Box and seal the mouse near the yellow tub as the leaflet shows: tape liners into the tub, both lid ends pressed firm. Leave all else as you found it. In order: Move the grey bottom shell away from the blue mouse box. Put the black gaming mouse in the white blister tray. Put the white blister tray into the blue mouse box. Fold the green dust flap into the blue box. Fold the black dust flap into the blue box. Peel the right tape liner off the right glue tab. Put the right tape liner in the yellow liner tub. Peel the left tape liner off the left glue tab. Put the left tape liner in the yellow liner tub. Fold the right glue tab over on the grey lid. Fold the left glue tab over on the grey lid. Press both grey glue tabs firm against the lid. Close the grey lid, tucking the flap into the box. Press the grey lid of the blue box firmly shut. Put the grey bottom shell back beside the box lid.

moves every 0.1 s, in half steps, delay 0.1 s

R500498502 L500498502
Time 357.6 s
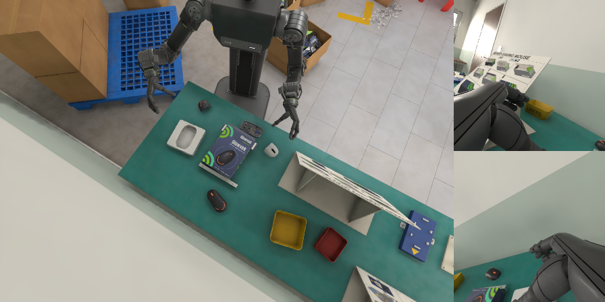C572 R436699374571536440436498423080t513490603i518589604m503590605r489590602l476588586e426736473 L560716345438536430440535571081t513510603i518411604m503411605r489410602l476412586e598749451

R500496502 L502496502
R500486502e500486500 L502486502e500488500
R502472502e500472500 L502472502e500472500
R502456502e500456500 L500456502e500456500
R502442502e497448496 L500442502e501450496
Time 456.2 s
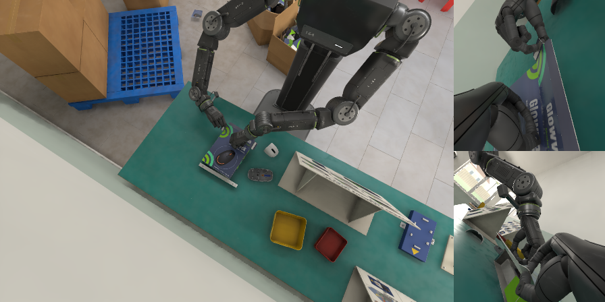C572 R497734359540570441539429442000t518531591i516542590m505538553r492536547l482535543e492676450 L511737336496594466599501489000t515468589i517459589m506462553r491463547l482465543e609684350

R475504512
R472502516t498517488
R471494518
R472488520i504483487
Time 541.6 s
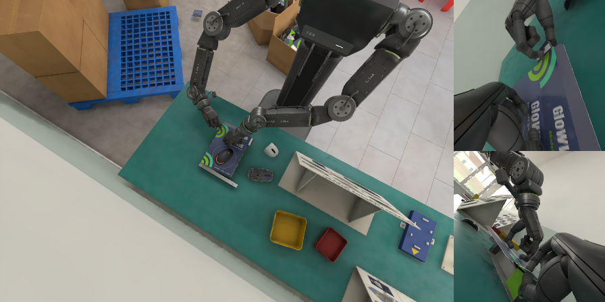C572 R491736360534571438535429438000t515532590i515546592m505538553r492535548l482535543e493676449 L507736339499594466600502502013t514478590i514441592m506463562r492466555l482467550e602676349

Lt501502501
R486502509 Lt501503501i499495505
hold
hold
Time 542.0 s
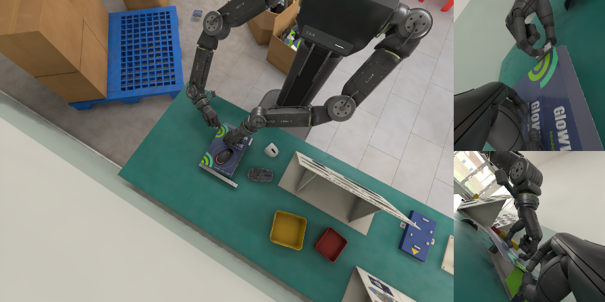C572 R490736360534571438535429438000t515532590i515547593m505538553r492536547l482535543e492676450 L506736339499594466600502502013t514479590i514442592m506463562r492466555l482467550e602676349

hold
hold
Li499493505
hold
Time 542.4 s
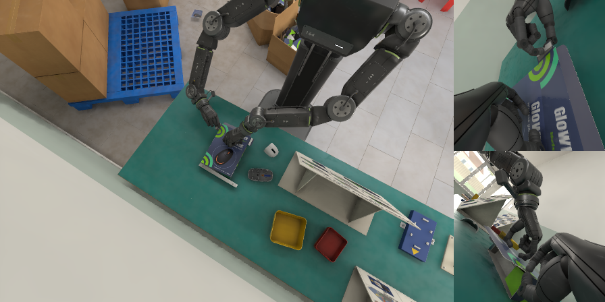C572 R490736361534571438535429438000t515532591i515546592m505538553r492536547l482535543e492676450 L506736339499594466600502502014t514479590i514443591m506463562r492466555l482467550e602676349

Lt501501500
hold
hold
hold
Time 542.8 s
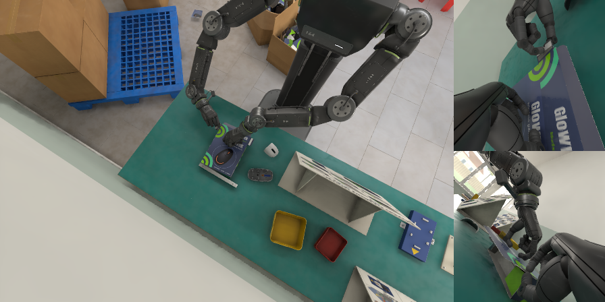C572 R490736361534571438535429438000t515531591i516546592m505538553r492536547l482535543e492676450 L506736339499594466600502502014t515480590i514442591m506463562r492466555l482467550e602676349

R491502504
R486500507 Lt499500500
R483498510
R481494511
